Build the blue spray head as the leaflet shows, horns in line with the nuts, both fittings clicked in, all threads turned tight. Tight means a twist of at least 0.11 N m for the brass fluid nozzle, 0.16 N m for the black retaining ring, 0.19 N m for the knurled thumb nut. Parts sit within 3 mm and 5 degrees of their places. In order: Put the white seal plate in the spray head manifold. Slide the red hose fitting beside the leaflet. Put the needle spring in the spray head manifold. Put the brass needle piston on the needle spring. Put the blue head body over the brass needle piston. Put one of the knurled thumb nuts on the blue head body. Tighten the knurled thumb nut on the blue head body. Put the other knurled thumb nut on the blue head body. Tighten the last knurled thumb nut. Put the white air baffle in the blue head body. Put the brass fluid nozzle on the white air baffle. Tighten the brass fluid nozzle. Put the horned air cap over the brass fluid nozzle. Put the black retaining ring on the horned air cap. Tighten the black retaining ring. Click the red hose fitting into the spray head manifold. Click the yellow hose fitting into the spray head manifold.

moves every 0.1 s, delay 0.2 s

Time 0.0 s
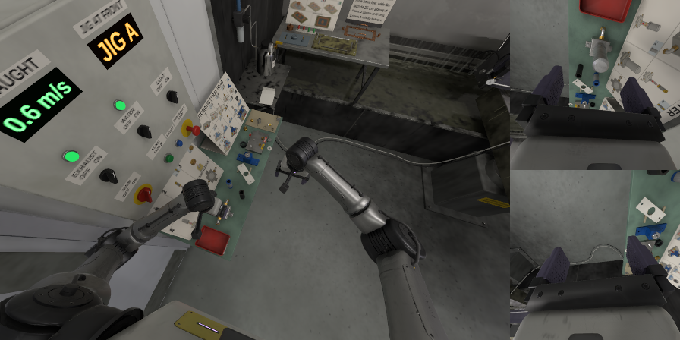C564 R531659322500600500405500532094e582620258 L454667290500600500405500532094e385647254

hold
R498500495 L497502497e493496500
R495501487 L493504491e483490500
R490503474 L484509481e467479498
R486504460 L476514470e458473489
R481504450 L470517463e456472476
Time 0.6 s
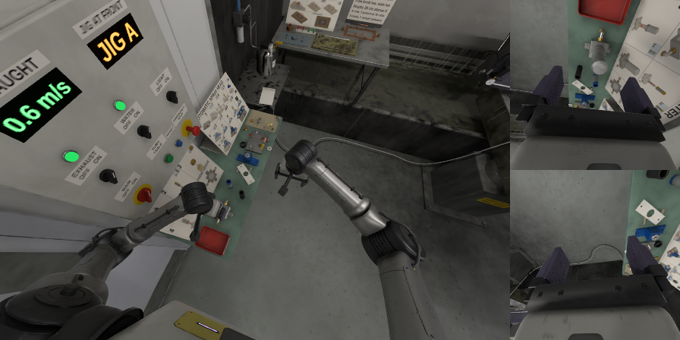C564 R529659318500600500405500532094e582620257 L452668288500600500405500532094e382645254

R480505445 L468518460
R480505444e510508485 L467519460
R480504443e511503489 L466519460
R480504444e509500493 L467519461
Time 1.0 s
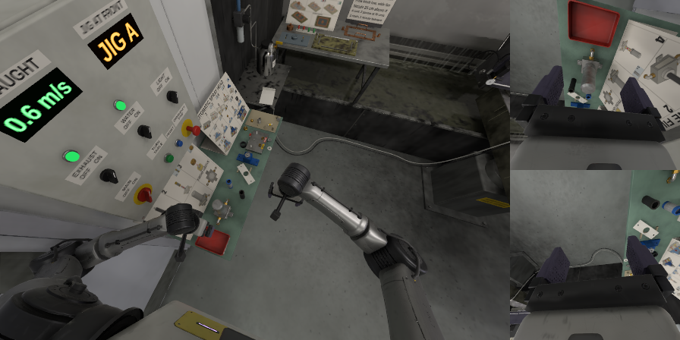C564 R527660294500600501405500532094e590626246 L444674269500600500405500532094e370633242

R498500505500500500500e499500501 L498499501
R506498529
L499501500500500500500
hold
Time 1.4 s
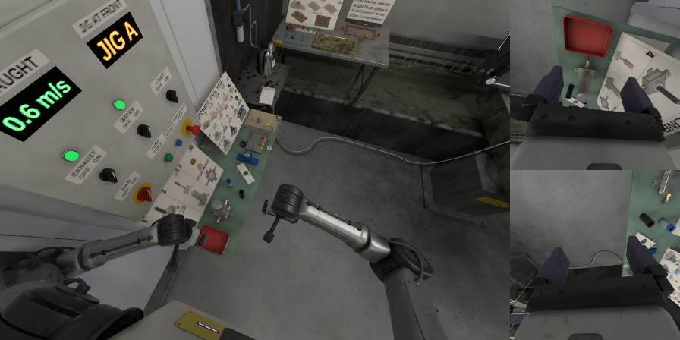C564 R519661289501600501405500532094e588628247 L435677267500600500405500532094e358628240

hold
L499499500
Le503506491
Le508513478
